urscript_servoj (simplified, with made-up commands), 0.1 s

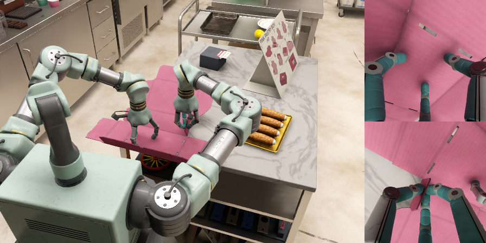R joints 98 27 -93 84 -120 110 118, 564 -140 68, 3 0 -100, 12 99 1, 0, tips 0 -11 144, 6 4 143, -6 3 143. L joints 115 7 -128 89 -79 69 99, 510 28 17, 0 0 -100, 60 80 -1, 75, tips 0 45 147, 40 -23 147, -39 -23 147. Torso joints 245. Base. Camera -391 -350 867, 76 18 -62, 23 -97 0
right: servoj([1.7060, 0.4714, -1.6198, 1.4602, -2.0977, 1.9174, 2.0590])
right: rq_move(254)
right: set_thumb([0.000, -0.011, 0.144])
right: set_index([0.006, 0.004, 0.143])
right: set_middle([-0.006, 0.003, 0.143])
left: servoj([1.9990, 0.1303, -2.2389, 1.5532, -1.3851, 1.2064, 1.7201])
left: rq_move(121)
left: set_thumb([0.000, 0.045, 0.147])
left: set_index([0.040, -0.023, 0.147])
left: set_middle([-0.039, -0.023, 0.147])
set_torso([0.245])
set_base([0.000, 0.000, 0.0000])

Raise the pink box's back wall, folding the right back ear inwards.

right: servoj([1.6802, 0.5266, -1.5968, 1.6588, -2.1693, 1.8825, 2.2385])
right: set_thumb([0.000, -0.002, 0.140])
right: set_index([-0.003, -0.001, 0.137])
right: set_middle([0.004, -0.003, 0.137])
left: servoj([1.9753, 0.1194, -2.2513, 1.5360, -1.3871, 1.2080, 1.7157])
left: rq_move(119)
left: set_thumb([0.000, 0.046, 0.147])
left: set_index([0.036, -0.023, 0.147])
left: set_middle([-0.044, -0.020, 0.149])
set_base([0.000, 0.000, -0.0006])
